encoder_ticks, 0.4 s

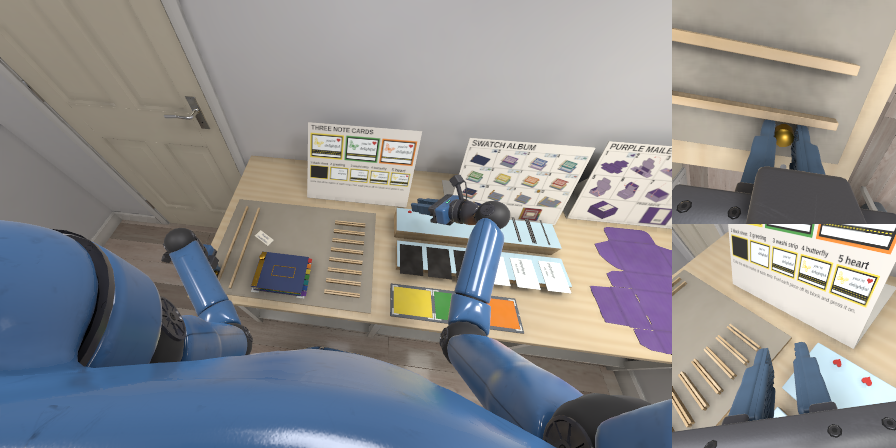R joints 11 17 92 49 -83 126, 630 -151 197, 46 67 -58, 78 -62 -10, 22. L joints 47 3 95 0 -98 -134, 336 495 22, 0 0 -100, -100 -7 0, 19. Torso joints 730. Base. Head 11 57. Camera 99 14 843, 53 11 -84, 20 -98 0
2171,2243,3092,2603,1105,3481,22,2588,2087,3130,2046,929,529,19,730,0,0,2048,2178,2699

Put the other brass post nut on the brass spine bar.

2172,2242,3092,2604,1105,3481,22,2576,2076,3192,2046,878,555,0,730,0,0,2048,2177,2699
